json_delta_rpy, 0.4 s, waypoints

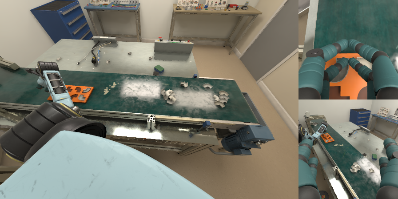R 367 -213 533, 17 97 -16, 98 -16 9, 112, tips 19 -66 131, 19 66 131, -19 66 131, -19 -66 131. L 161 830 74, -28 63 -72, 91 40 0, 0, tips 19 6 131, 19 -7 131, -19 -7 131, -19 7 131. Base. Head 30 55. Camera 115 38 559, 50 29 -82, 50 -87 0

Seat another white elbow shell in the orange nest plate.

{"right": {"position": {"x": 0.1, "y": -0.5, "z": -0.1}}, "left": {"position": {"x": -2.3, "y": 2.3, "z": -1.9}, "rotation": {"roll": 0.3, "pitch": 0.4, "yaw": 0.8}, "thumb": {"thumb_x": 0.0, "thumb_y": -2.3, "thumb_z": -1.0}, "index": {"index_x": 0.0, "index_y": 4.9, "index_z": -1.7}, "middle": {"middle_x": 0.0, "middle_y": 5.1, "middle_z": -1.9}, "ring": {"ring_x": 0.0, "ring_y": -5.1, "ring_z": -1.5}}, "base": {"forward": 0.0, "left": 0.8, "turn_left": 0.0}, "head": {"pan": 0.1, "tilt": -0.1}}
